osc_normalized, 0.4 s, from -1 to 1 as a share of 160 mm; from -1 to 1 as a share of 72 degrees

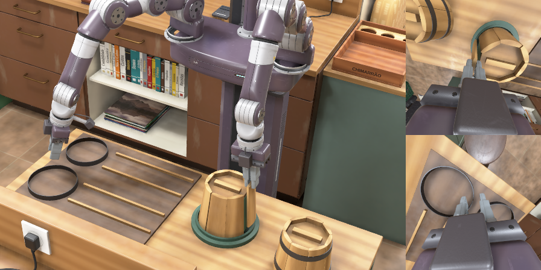R 544 -380 882, 10 -24 -97, -72 -69 9, 30. L 488 263 989, 0 11 -99, 2 -99 -11, 9. Base. Camera 1797 761 2149, -72 -36 -59, -47 88 3

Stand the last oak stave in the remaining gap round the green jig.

[0.003, -0.003, -0.004, -0.003, 0.004, -0.004, 0.36, 0.002, -0.009, -0.004, -0.001, 0.006, -0.005, 0.99, 0.000, 0.000, 0.000]
